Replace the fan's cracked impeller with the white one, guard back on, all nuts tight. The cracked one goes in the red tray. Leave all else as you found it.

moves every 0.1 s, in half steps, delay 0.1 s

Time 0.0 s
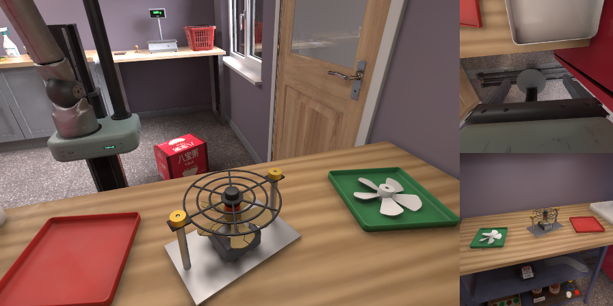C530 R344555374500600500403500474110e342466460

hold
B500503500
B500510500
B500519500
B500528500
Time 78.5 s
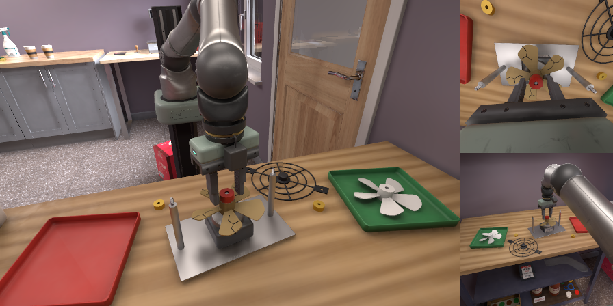C530 R496577345499600500586500551043e487496432

R500500500500500500465
hold
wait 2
R500500500500450500500
R500500500500400500500
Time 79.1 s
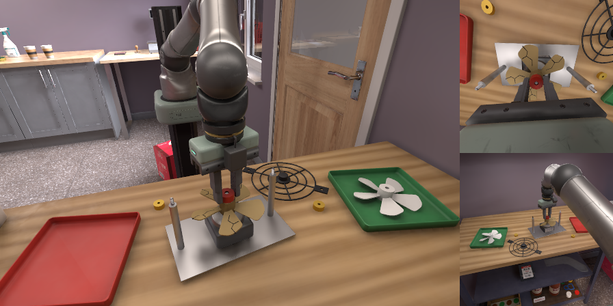C530 R496577345499600500583500555028e487496432

R500500500501384497500
R500500500502382499500
R500500500500382500500
R500500500500382500500
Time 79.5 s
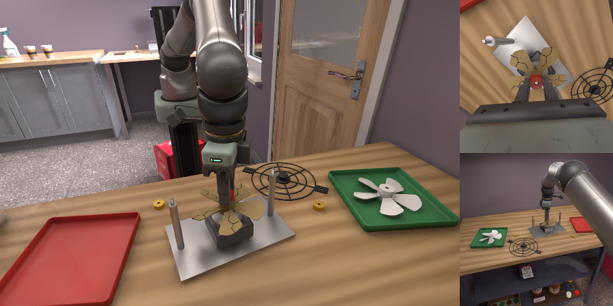C530 R496577345499600500510500599026e483494431

R500500500502382499500
R500500500502384499500
R500500500500384500500
R500500500502384499500
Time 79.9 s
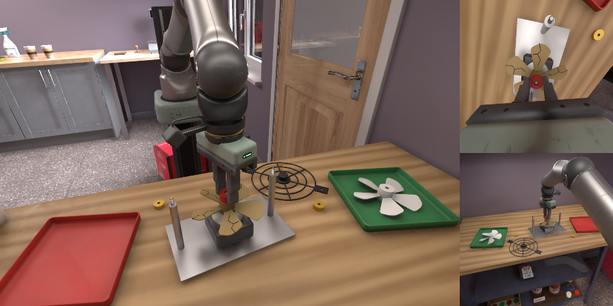C530 R496577345500600500429500570026e478492430

R500500500502382499500
R499500498500382500500
R500500500500382500500
R500500500500384500500
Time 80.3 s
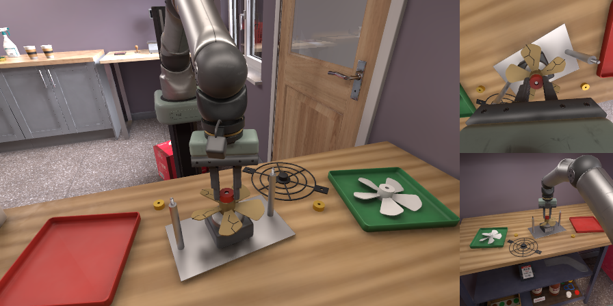C530 R496577345500600500401500488026e473491428

R500500500500384500500
R500500500500382500500
R500500500500382500500
R500500500500384500500
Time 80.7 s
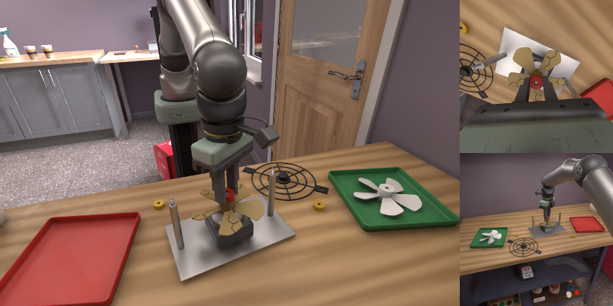C530 R496576345500600500458500409026e466491426

R500500500500384500500
R500500500500384500500
R500500500500382500500
R500500500500382500500
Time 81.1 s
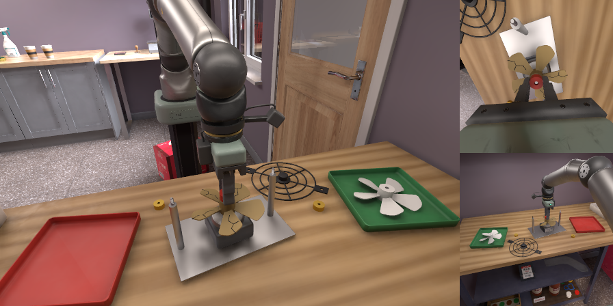C530 R496576345500600500534500406026e463492425

R500500500500384500500
R500500500500392500510
R500500500500432500500
hold
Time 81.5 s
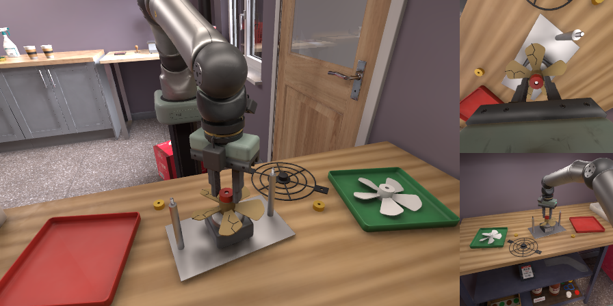C530 R496576345500600500593500463036e458494423

hold
R500500500500508500500
R500500500500550500500
R500498500500594500500
